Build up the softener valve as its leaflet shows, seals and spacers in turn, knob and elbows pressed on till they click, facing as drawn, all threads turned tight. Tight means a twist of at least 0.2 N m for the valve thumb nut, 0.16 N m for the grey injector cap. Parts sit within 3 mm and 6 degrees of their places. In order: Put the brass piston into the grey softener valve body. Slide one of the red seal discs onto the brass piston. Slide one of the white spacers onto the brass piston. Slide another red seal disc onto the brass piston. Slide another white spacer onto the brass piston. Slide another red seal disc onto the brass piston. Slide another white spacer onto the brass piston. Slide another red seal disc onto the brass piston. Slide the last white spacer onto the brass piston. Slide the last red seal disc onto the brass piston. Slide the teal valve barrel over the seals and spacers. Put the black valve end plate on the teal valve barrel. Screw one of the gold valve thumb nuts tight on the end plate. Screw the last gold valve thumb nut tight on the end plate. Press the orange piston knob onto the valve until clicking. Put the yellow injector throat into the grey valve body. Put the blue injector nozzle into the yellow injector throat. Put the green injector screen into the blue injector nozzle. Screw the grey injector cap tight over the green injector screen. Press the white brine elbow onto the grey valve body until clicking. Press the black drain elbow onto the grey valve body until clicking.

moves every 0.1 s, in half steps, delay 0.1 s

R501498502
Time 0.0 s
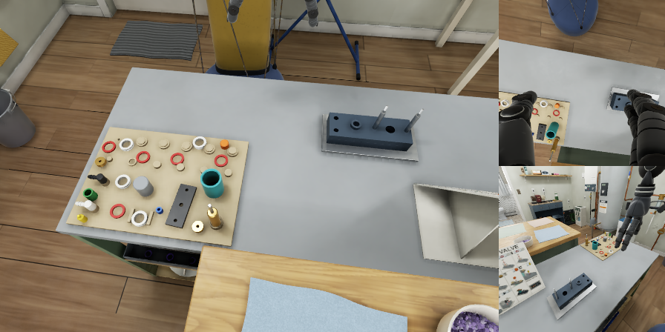C561 R511603406500600500600500499152t500408677i515590678m485590678e410484433

B501503505
B503511519
B504520536
B506528550
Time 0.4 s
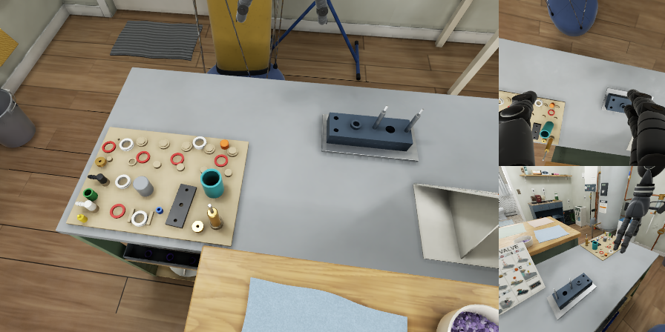C561 R525603407501600500600499504152t500408677i515590678m485590678e423485428

B507534559
B507535562
B507533558
B506527548
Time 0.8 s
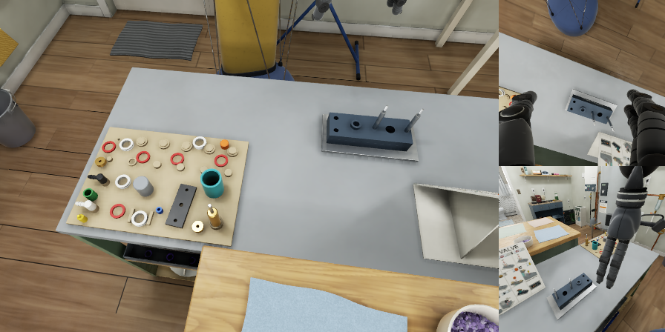C561 R570603415500600500598500522152t500408677i515590678m485590678e464484418

B504519534
B502510516
hold
hold
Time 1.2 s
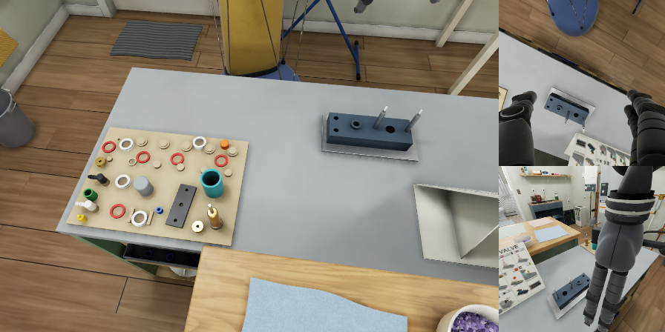C561 R584603420500600500596500528152t500408677i515590678m485590678e478484416

hold
hold
hold
hold
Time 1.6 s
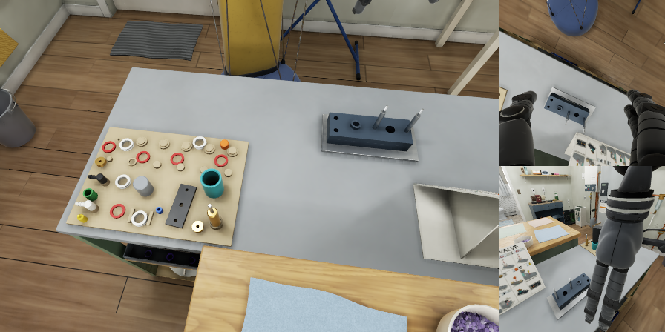C561 R583603420500600500596500528152t500408677i515590678m485590678e479485416

hold
hold
E493501
E470504
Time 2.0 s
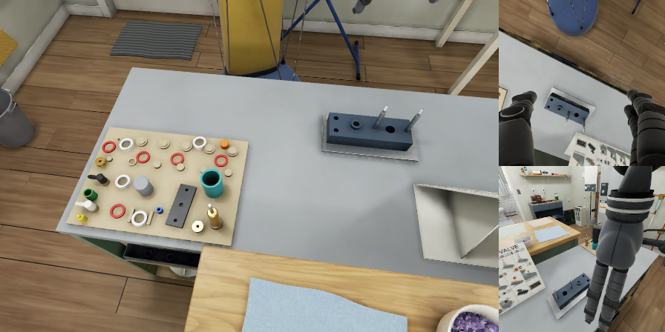C561 R583603420500600500596500528152t500408677i515590678m485590678e478485416

E439508
E410512
E398513
E406512
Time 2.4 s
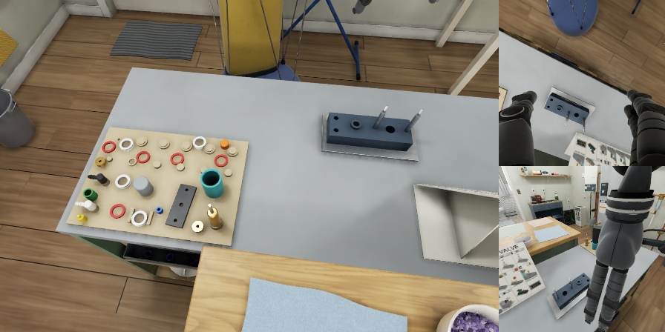C561 R583603420500600500596500528152t500408677i515590678m485590678e478485416

E434508
hold
hold
hold
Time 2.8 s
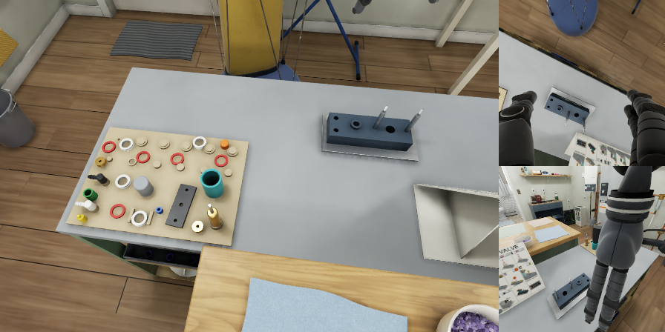C561 R583603420500600500596500528152t500408677i515590678m485590678e478485416

hold
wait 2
R500490502t500502500i500499500m500499500
R498482498t500510500i500490500m500490500
R486476486t500512500i500488500m500488500
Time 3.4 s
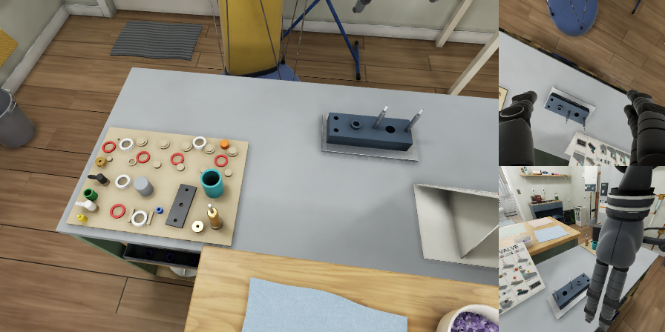C561 R583601419500600500596500528152t500411677i515587679m485587679e478484416

R471478473t500511500i500489500m500489500
R454490453t500508499i500490499m500490499
R442502440t500506500i500489500m500489500e448506490
R434512432t500506500i500489500m500489500e442508490
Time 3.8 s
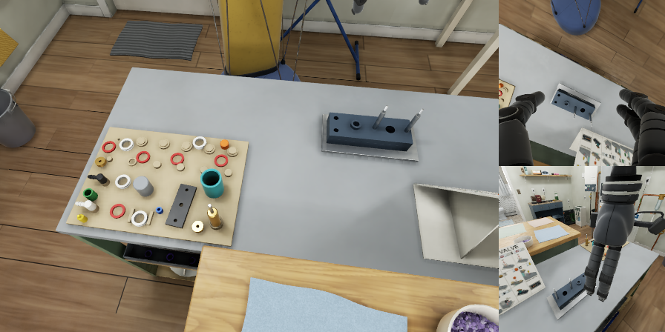C561 R573600409500600500596500528125t500424677i515572678m485572678e468483415

R430516430t500506500i500488500m500488500e442512488
R430518428t500507500i500489500m500489500e442516488
R430518428t500507500i500489500m500489500e444518490
R428518428t500508500i500488500m500488500e448518492
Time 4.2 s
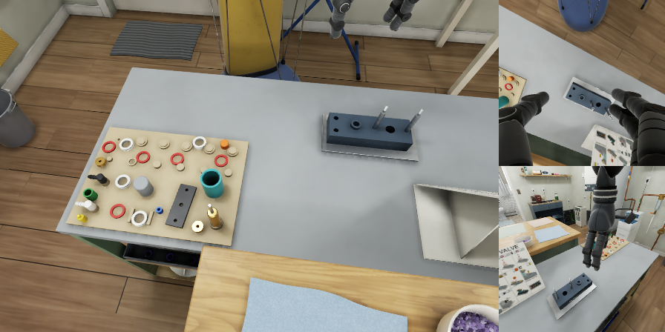C561 R558604393500600501596499528104t500432677i515559678m485559678e454486412

R430518428t500509500i500488500m500488500e450518492
R430518428t500509500i500488500m500488500e454520491
R430518428t500509500i500488500m500488500e456520493
R430518428t500509500i500488500m500488500e460518495
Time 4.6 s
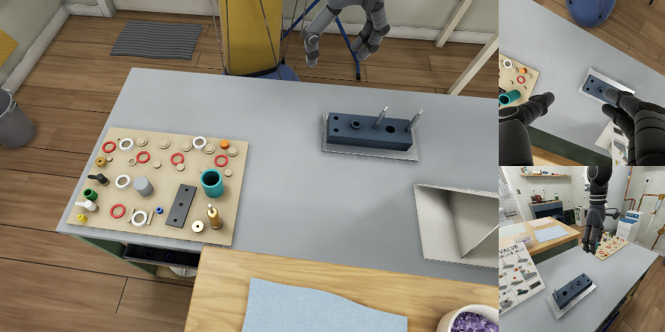C561 R542608376500600501596499528080t500442677i515545678m485545678e443489411

R430518430t500509500i500488500m500488500
R428516428t500511500i500488500m500488500
R430518428t500511500i500489500m500489500
R430518428t500512500i500494500m500494500e474518495
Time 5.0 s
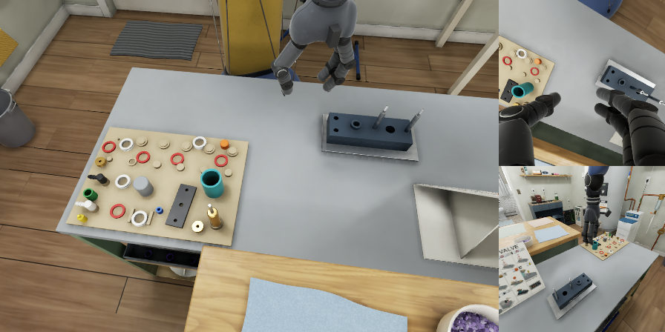C561 R526613359500600501596499528054t500455677i515531678m485531678e434493410

R430516428498498502500t500512500i500496500m500496500e480516497
R428516428t500513500e482520495
R428518428t500503499i500496499m500496499e482524493
R430518428t500511496i500490497m500490497
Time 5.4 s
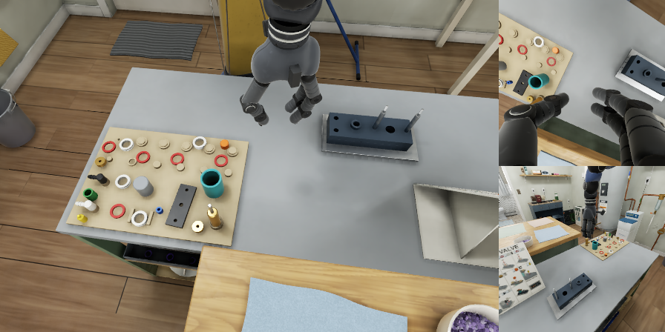C561 R510617342500600501596500529036t500468677i515527678m485527678e429497409

R430518428t500504499i500498499m500498499e479548485
R430516428t500512497i500494498m500494498
R430518430t500499502i500505502m500505502
R432516430
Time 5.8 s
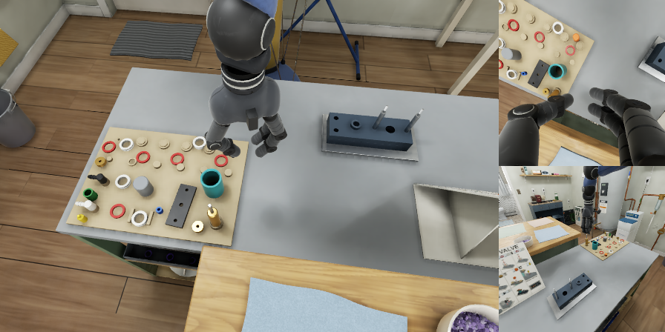C561 R495622326500600501596499529022t500476674i515521676m485521676e426505407

R432518430
R438524436496500500500
R448532446i500501500m500501500e505558480
R461538463
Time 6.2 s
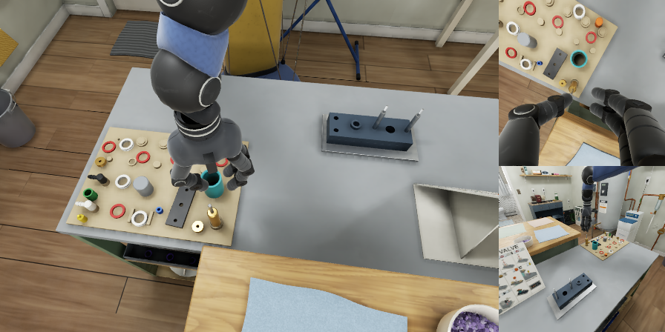C561 R481628311501600501596499529031t500472677i515526678m485526678e427513404

R477540479498500502500
R492528492
R500516500
R502504504
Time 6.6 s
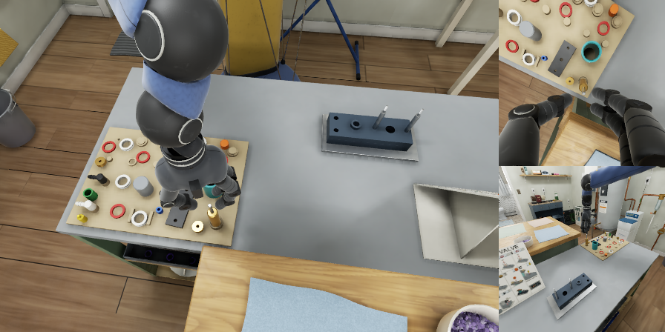C561 R477635307500600500596500529032t500472677i515526678m485526678e427518402

hold
hold
hold
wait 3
R504494504
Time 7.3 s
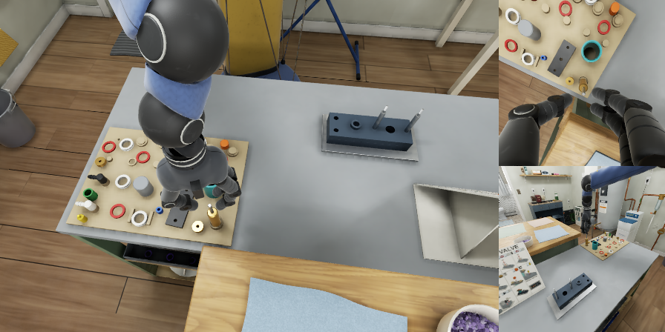C561 R478636308500600500596500529032t500472677i515526678m485526678e427518402

R504494506
R504494506
hold
hold
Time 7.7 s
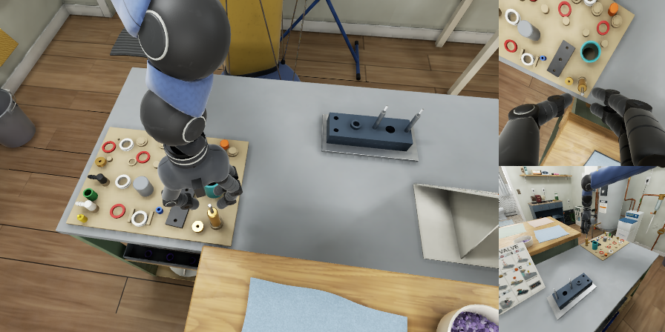C561 R478635308500600500596500529032t500472677i515526678m485526678e427518402

hold
R502512504
R502526504
R502538504
R502544504e504546490
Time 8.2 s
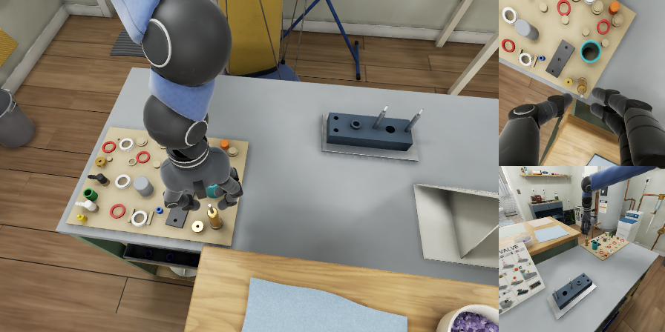C561 R478640308500600500596500529032t500472677i515526678m485526678e427521401

R500544504e502556488
R500544504
R500542502
R502540502
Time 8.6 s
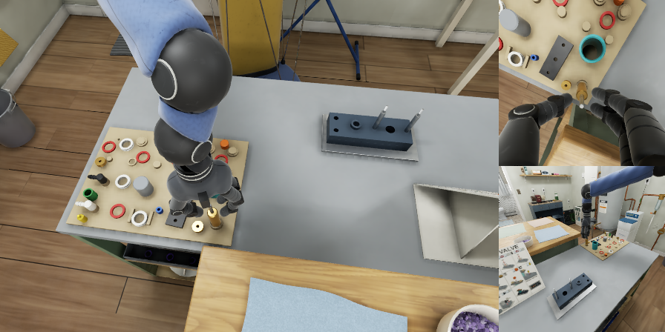C561 R478650308500600500596500529032t500472677i515526678m485526678e427530400

R502530504
R500520504
R500508502
hold
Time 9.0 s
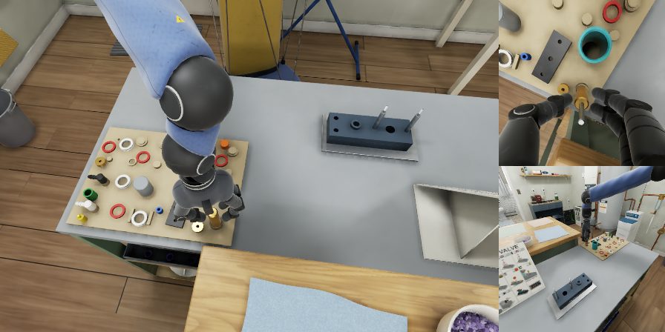C561 R478657308500600500596500529032t500472677i515526678m485526678e427534399

R502496504
hold
Rt500504500i500495500m500495500
Rt500505500
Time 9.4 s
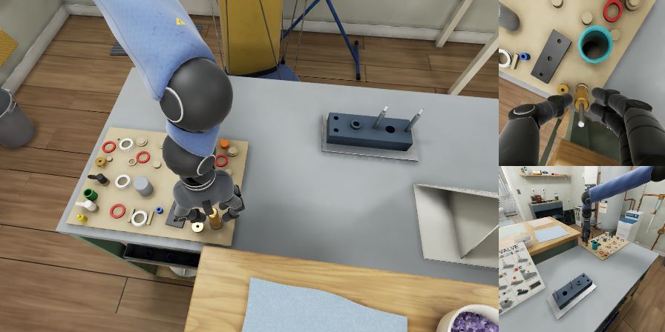C561 R478657308500600500596500529032t500472677i515526678m485526678e427533399

Rt500505500i500495500m500495500
Rt500505500i500494500m500494500
Rt500505500i500494500m500494500
Rt500500499i500494500m500494500
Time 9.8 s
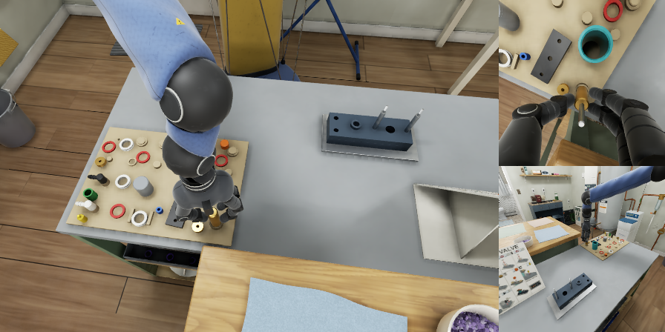C561 R478657308500600500596500529019t500478677i515520678m485520678e427533399

Rt500498500i500494500m500494500
Ri500494500m500499500
Ri500494499
Rt500505498i500497498m500496498
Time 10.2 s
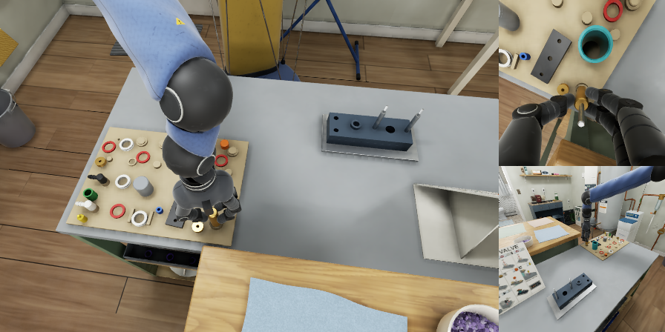C561 R478657308500600500596500529016t500476677i515514679m485515679e427533399

Rt500513495i500493496m500490496
Rt500515495i500492496m500488496
R500494502
R500490502i500492497
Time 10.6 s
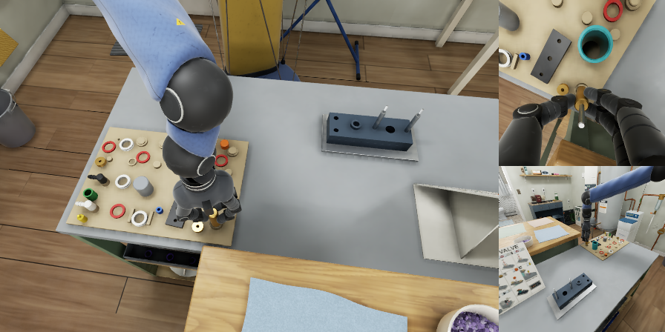C561 R478657308500600500596500529012t500479676i515512677m485514678e427534399

R500484504m500489496
R502474504
R504464504
R510456508500498500500t500513495i500491497m500488495
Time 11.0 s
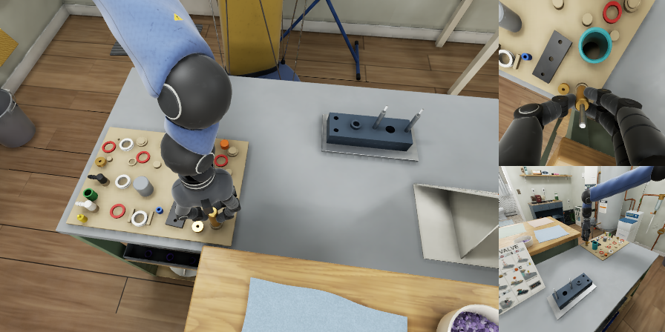C561 R478654308500600500596500529012t500479676i515512677m485514678e426531400

R520452513500494500500t500514494i500490496m500487494
R543454525500488500500t500516493i500488495m500485494
R563456534500482500500t500517493e528474499
R577462544500478500500m500485494e536474497
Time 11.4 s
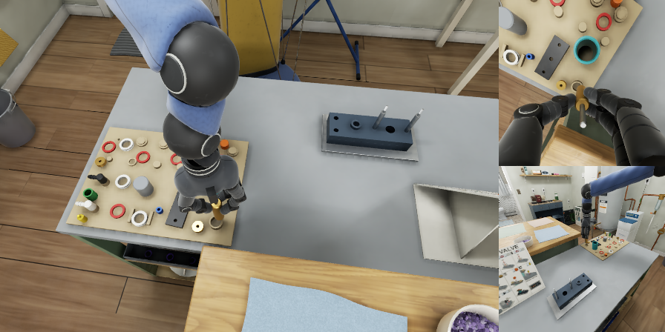C561 R485645312500600499594500535011t500479676i515512678m485514678e427525401

R586468549500476500500e536480497
R592472551502476500500e542484497
R592474551502476500500e546484497
R590472551500474500500e548482496
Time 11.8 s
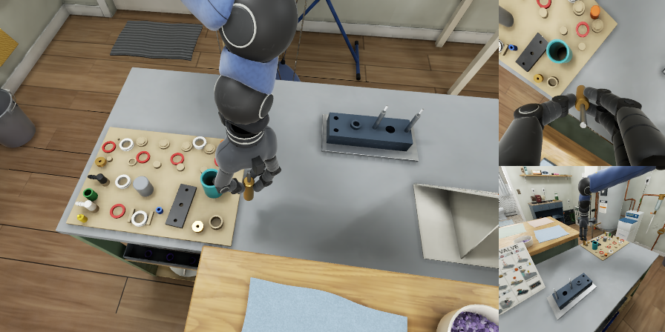C561 R504639322500600500586500552011t500480676i515512678m485514678e434519401

R590472551500474500500e550486496
R592472551502474500500e552488498
R592472551502474500500e556488498
R592472551500474500500e556486500
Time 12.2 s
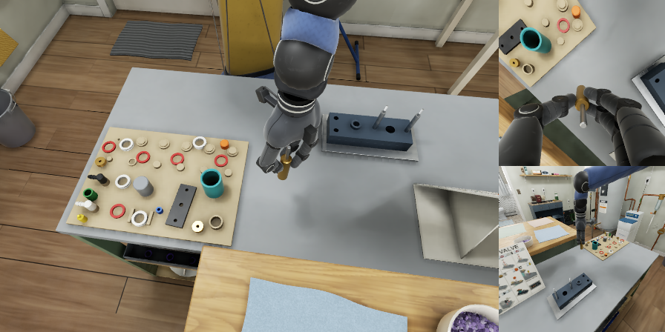C561 R523634333500600500574500568011t500480676i515512678m485514678e444514401

R590472551500476500500e558484502
R590474551500476500500e560486502
R592472551500474498500e562488502
R592472551502474498500e564490504
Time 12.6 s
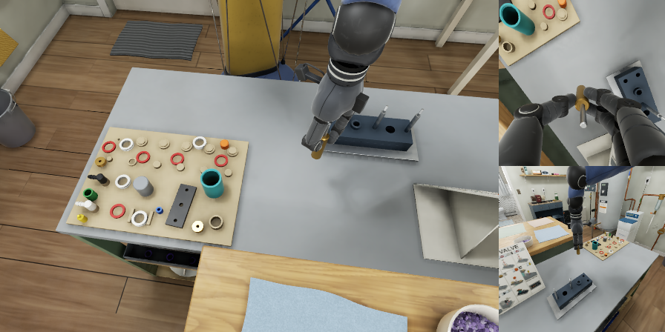C561 R543629344500600499559501581011t500480676i515512678m485514678e456509402

R592472551502474500500e570488508
R592472551500474500500e572486510
R592472551500474500500e570486512
R590474551500476500500e570488514
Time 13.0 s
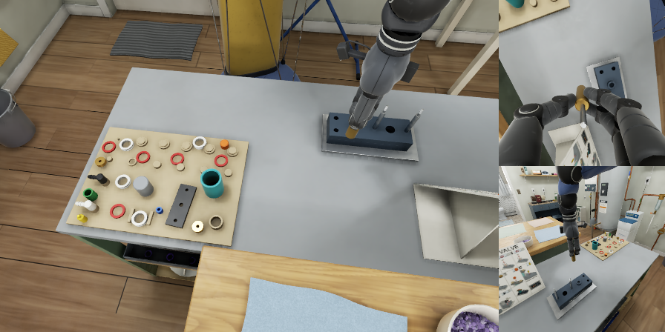C561 R563624355500600500542500591011t500480676i515512678m485514678e471505405

R590474551500476498500e573488516
R590478549500474498500m500484493e573494516
R586484547500476500500e573500516
R573502542500480500500e566510512
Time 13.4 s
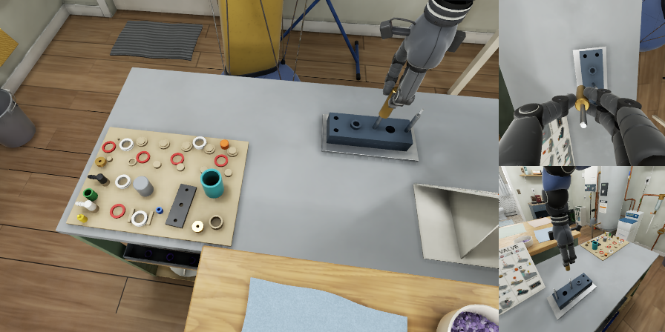C561 R582620366500600500524500597011t500480676i515512678m485514678e487502409

R557520534500484500500e554520508
R537538523500488498500e540528501
R520548513500494498500e524536493
R508550508
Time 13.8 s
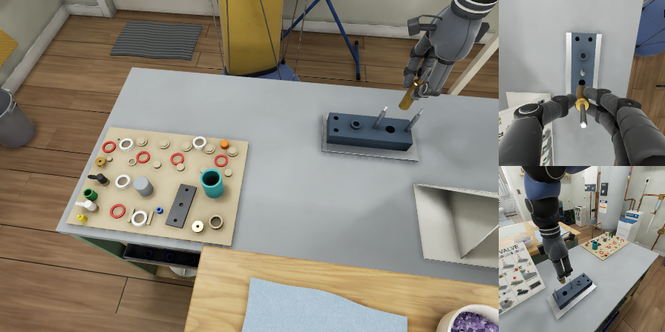C561 R593626372500600500513500599011t500480676i515512677m485514678e495506410

R502548504
R500542502
R502538502
R502526504
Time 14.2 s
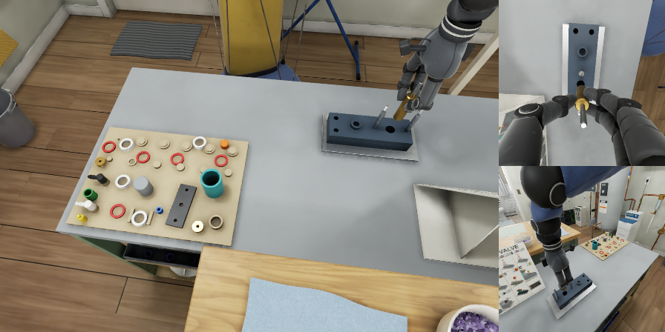C561 R593637372500600500513500599011t500480676i515512677m485514678e496513408

R500516504
hold
R500498502
hold
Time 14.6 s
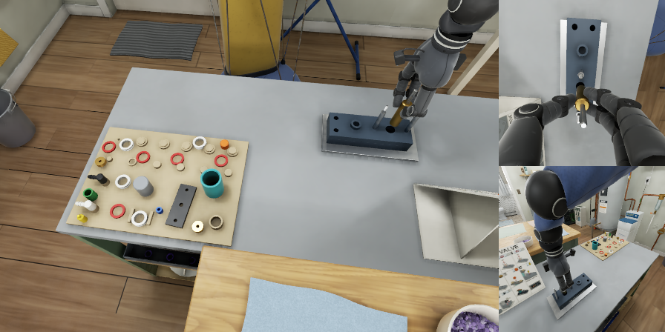C561 R593641372500600500513500599011t500480676i515512677m485514678e496515407

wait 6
R500496502
hold
hold
hold
R500504500
R498514498502500500500
R498518498
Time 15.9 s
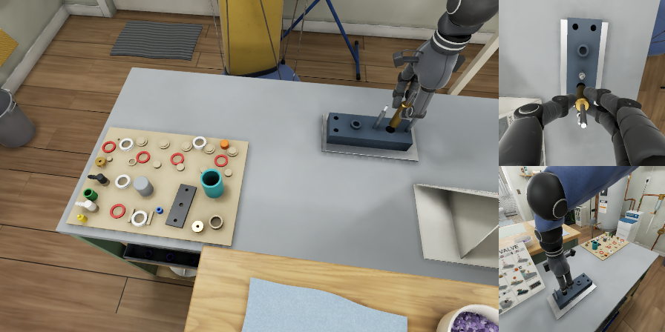C561 R593643372501600501513499599011t500480676i515512677m485514678e496517407

R498518498502500500500
R500514500
R500512502
R500510504
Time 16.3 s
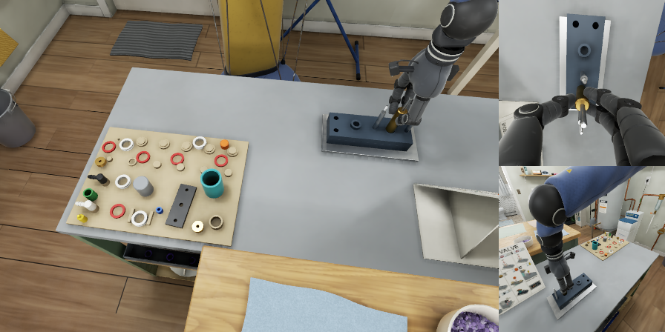C561 R593647371501600502513498599011t500480676i515512677m485514678e496520406

R500510504i500489496
R500512502
R502510502
R502504502
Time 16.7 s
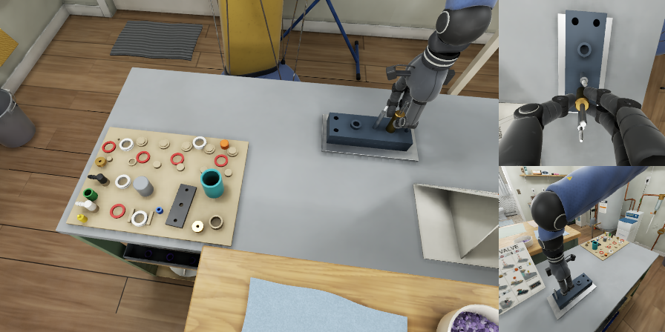C561 R593651371501600502513498599011t500480676i515512678m485514678e496522406

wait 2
R500498502t500516494i500490496m500487495
Rt500504500i500502501m500496499
Rt500478508i500525507m500519505
Rt500448506i500560505m500552506
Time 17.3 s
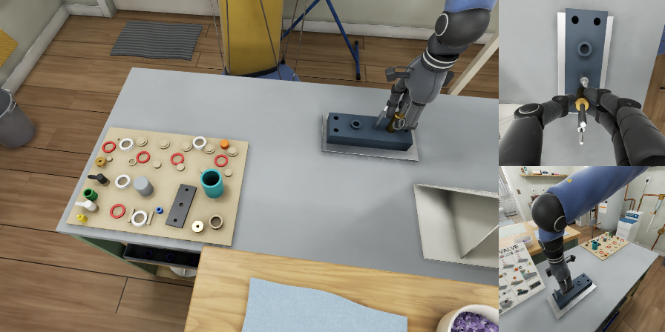C561 R593651371501600502513498599017t500477678i515517680m485516679e496522406

Rt500435500i500564502m500570500
Rt500454496i500544497m500547498
R502496504t500475494i500528493m500528494
Rt500489496i500517495m500515496
